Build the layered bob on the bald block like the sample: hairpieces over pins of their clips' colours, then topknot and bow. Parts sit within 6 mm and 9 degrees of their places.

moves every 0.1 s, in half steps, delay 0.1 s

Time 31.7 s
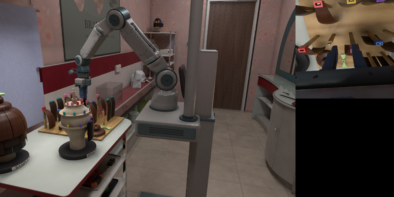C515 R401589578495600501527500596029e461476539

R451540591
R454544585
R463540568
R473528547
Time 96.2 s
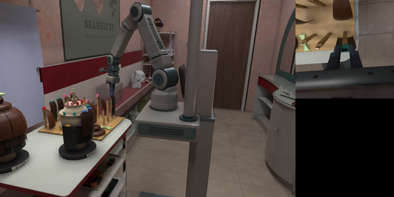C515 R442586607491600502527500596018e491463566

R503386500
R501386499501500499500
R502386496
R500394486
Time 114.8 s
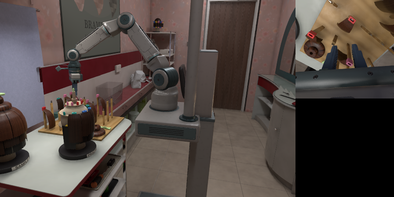C515 R390582572495600498459500591030e470479574

R442510549500540503500
R439510546500540503500
R437512544501540501500
R434512543501540501500
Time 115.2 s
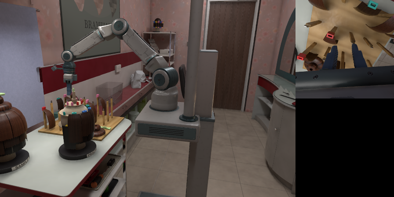C515 R378584582493600499487500599030e462486576

R432512542500538503500
R431512541500538503500
R432512539500538503500
R444510531501532501500
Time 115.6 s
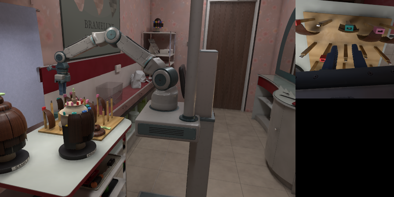C515 R364587591493600501514500599030e452498575

R461506520501522501500
R481502509
hold
R500500503
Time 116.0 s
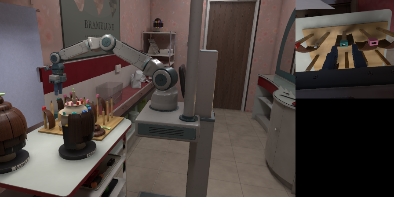C515 R358588594492600503527500596030e445508574

hold
R500502500
R499518499
R497534497499500501500e495516510
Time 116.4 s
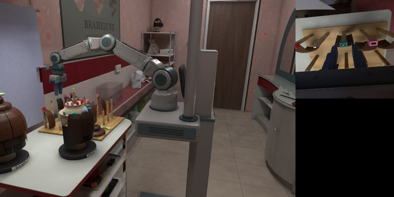C515 R357589594492600503527499596030e445508574

R499538499e497518511
R500526500
hold
R500502497
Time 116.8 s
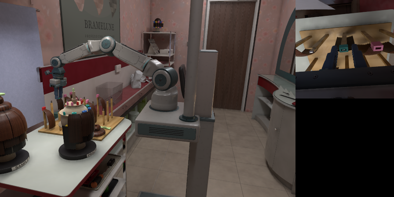C515 R357595594492600502527500596030e445511576

hold
R500500500500500500483
hold
hold
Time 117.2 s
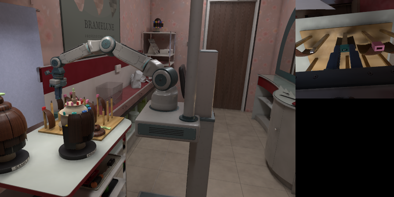C515 R357595594492600502527500596018e445511576

hold
R500500500500500500493
R500500500500500500504
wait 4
R503480500
R503454500
R506420500
R507398499
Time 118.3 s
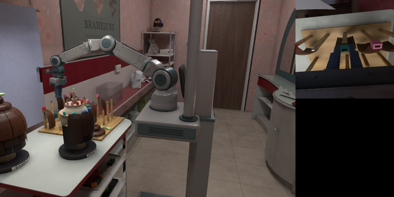C515 R357591594492600502527500596018e446509575

R504384499
R501382499
R499384496
R499392484501506499500
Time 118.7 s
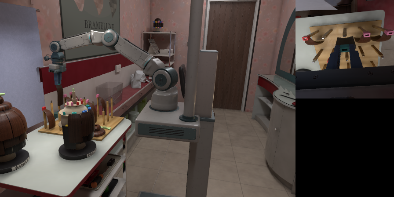C515 R358565594491600502527500596018e449500572

R500420450501520499500
R498454414500532497500
R497480392499538499500
R497488390499540499500
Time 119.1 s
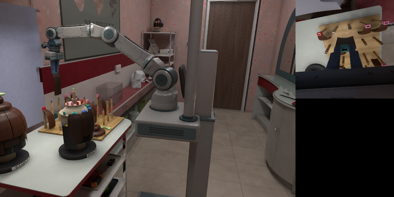C515 R358552584492600503538500592018e449497566

R502490391499540499500
R506490390497540497500e499484452
R507490391497542497500e503484453
R513490394499542499500e504482452
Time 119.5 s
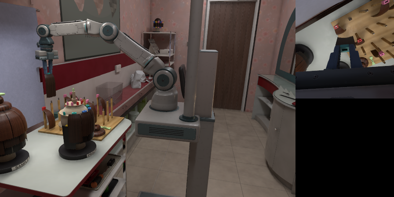C515 R357549562495600504563500578018e449492554

R517490396499542499500
R523490396499540499500
R528488399499540499500
R532488400499540499500
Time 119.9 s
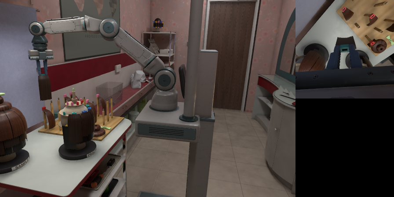C515 R360547540497600504583500556018e450488544

R538486403496542498500
R542486405497542500500
R548484408497542500500
R553484408499540499500
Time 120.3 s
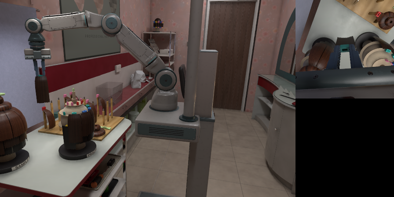C515 R367545520498600503595501530018e455483535

R559484411499540499500
R562484414499542499500
R567484414497542500500
R569492416497540500500
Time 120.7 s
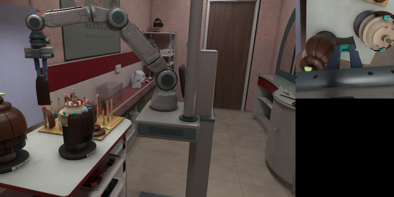C515 R380541499500600502600500498018e465474525

R566520424497538500500
R561554434497534500500
R552582445500528500500
R545596455500524500500e503500483
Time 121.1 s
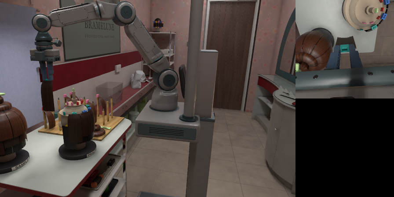C515 R391545485500600500597500475018e470471521

R538604461499520501500
R531604468499516501500
R523584475500512500500
R517558484500508500500
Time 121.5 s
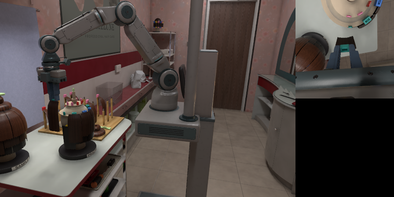C515 R400568476499600500592501460018e469473515

R509530492
hold
hold
hold
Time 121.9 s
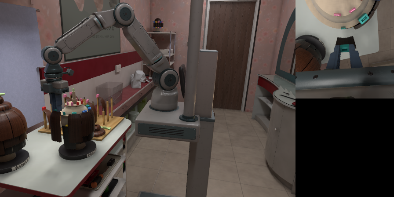C515 R401574474499600500590501457018e468474514

R511498523
R520500542499502499500
R521500546
R515502533
